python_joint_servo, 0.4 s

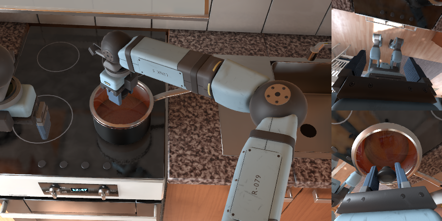R joints 103 22 -109 83 -76 77 1, 667 -104 139, 0 0 -100, 83 -55 0, 40. L joints 108 28 -83 116 112 -97 90, 428 68 319, 0 0 -100, 0 -100 0, 94. Torso joints 285. Camera 33 -193 928, 59 -3 -81, 1 -100 5
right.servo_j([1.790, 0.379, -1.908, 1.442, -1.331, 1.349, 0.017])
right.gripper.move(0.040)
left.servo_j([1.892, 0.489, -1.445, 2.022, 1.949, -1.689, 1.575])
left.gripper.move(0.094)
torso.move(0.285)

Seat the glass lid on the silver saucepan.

right.servo_j([1.786, 0.376, -1.921, 1.442, -1.333, 1.333, 0.016])
right.gripper.move(0.030)
left.servo_j([1.890, 0.488, -1.446, 2.023, 1.947, -1.687, 1.575])
torso.move(0.286)
